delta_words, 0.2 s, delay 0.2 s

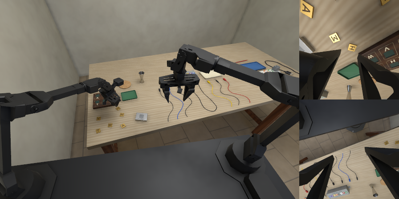R 112 417 406, 0 100 -7, -99 -1 -16, 66. L -216 631 572, 14 97 18, -76 -1 65, 36. Camera 708, 0 72 69, 100 0 0

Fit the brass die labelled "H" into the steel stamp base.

R right 0 tipaway 0 L right 4 down 33 away 15 cw 2 tipright 1
